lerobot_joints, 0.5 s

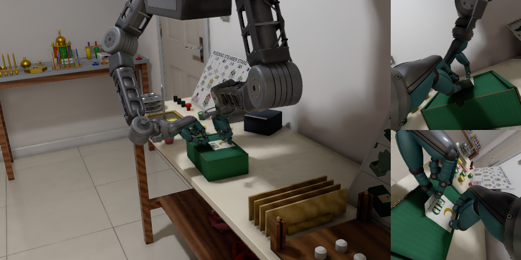R joints -5 35 -80 114 -16 -40 0, 118 23 890, 29 -2 -96, 7 100 0, 28, tips 15 25 125, 21 69 125, 4 68 125, -12 69 122. L joints -37 17 -67 75 -120 -83 141, 41 31 897, 68 -16 -72, -73 -14 -67, 0, tips 15 -41 124, 17 -52 126, 6 -45 65, -10 -43 57. Torso joints 593. Base. Camera -488 -1181 1427, 35 87 -35, 92 -40 -5
{"right_j1.pos": -5.1, "right_j2.pos": 35.5, "right_j3.pos": -80.1, "right_j4.pos": 113.6, "right_j5.pos": -16.3, "right_j6.pos": -40.1, "right_j7.pos": -0.3, "right_grip.pos": 29, "right_thumb_x.pos": 14.7, "right_thumb_y.pos": 25.3, "right_thumb_z.pos": 124.6, "right_index_x.pos": 21.2, "right_index_y.pos": 68.7, "right_index_z.pos": 125.3, "right_middle_x.pos": 4.0, "right_middle_y.pos": 68.3, "right_middle_z.pos": 125.0, "right_ring_x.pos": -12.4, "right_ring_y.pos": 69.3, "right_ring_z.pos": 121.6, "left_j1.pos": -37.3, "left_j2.pos": 17.2, "left_j3.pos": -67.4, "left_j4.pos": 74.7, "left_j5.pos": -120.3, "left_j6.pos": -83.1, "left_j7.pos": 141.2, "left_grip.pos": 0, "left_thumb_x.pos": 15.5, "left_thumb_y.pos": -40.5, "left_thumb_z.pos": 123.8, "left_index_x.pos": 16.6, "left_index_y.pos": -51.9, "left_index_z.pos": 125.5, "left_middle_x.pos": 6.4, "left_middle_y.pos": -44.9, "left_middle_z.pos": 64.7, "left_ring_x.pos": -10.2, "left_ring_y.pos": -42.8, "left_ring_z.pos": 57.3, "t1.pos": 593.2, "forward.pos": 0.0, "left.pos": 0.0, "turn_left.pos": 0.0}

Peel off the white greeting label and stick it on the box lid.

{"right_j1.pos": -5.3, "right_j2.pos": 35.5, "right_j3.pos": -79.9, "right_j4.pos": 112.7, "right_j5.pos": -16.6, "right_j6.pos": -39.2, "right_j7.pos": -0.1, "right_grip.pos": 34, "right_thumb_x.pos": 14.7, "right_thumb_y.pos": 23.3, "right_thumb_z.pos": 124.6, "right_index_x.pos": 21.2, "right_index_y.pos": 73.1, "right_index_z.pos": 125.8, "right_middle_x.pos": 4.0, "right_middle_y.pos": 70.3, "right_middle_z.pos": 125.5, "right_ring_x.pos": -12.4, "right_ring_y.pos": 71.3, "right_ring_z.pos": 121.6, "left_j1.pos": -37.5, "left_j2.pos": 17.4, "left_j3.pos": -67.5, "left_j4.pos": 75.2, "left_j5.pos": -120.3, "left_j6.pos": -83.1, "left_j7.pos": 140.9, "left_grip.pos": 0, "left_thumb_x.pos": 15.5, "left_thumb_y.pos": -41.5, "left_thumb_z.pos": 123.3, "left_index_x.pos": 16.6, "left_index_y.pos": -49.9, "left_index_z.pos": 125.0, "left_middle_x.pos": 6.4, "left_middle_y.pos": -44.9, "left_middle_z.pos": 64.9, "left_ring_x.pos": -10.2, "left_ring_y.pos": -42.7, "left_ring_z.pos": 56.8, "t1.pos": 593.3, "forward.pos": 0.0, "left.pos": -0.1, "turn_left.pos": 0.0}
